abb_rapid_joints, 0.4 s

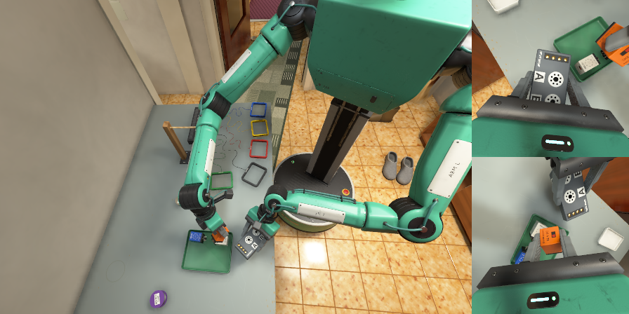R joints 53 23 -56 70 -112 79 -132, 694 -121 149, 2 35 -94, 24 91 34, 34. L joints 46 13 -76 84 10 -71 -112, 652 -22 96, 64 -3 -77, -10 -99 -4, 65. Torso joints 804. Camera 759 97 922, -36 -40 -84, -63 77 -10
T_ROB_R: MoveAbsJ [52.6,23.4,-55.9,70.0,-111.7,79.5,-131.5], vmax, fine, tool0;
T_ROB_R: g_MoveTo 34.3;
T_ROB_L: MoveAbsJ [45.9,12.7,-76.5,83.8,9.6,-71.1,-112.3], vmax, fine, tool0;
T_ROB_L: g_MoveTo 64.5;
Set_torso [803.7];

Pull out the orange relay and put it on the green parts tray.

T_ROB_R: MoveAbsJ [53.0,22.1,-61.7,67.7,-123.5,68.4,-144.1], vmax, fine, tool0;
T_ROB_R: g_MoveTo 24.6;
T_ROB_L: MoveAbsJ [44.3,5.2,-71.2,72.2,7.7,-79.8,-99.0], vmax, fine, tool0;
T_ROB_L: g_MoveTo 54.5;
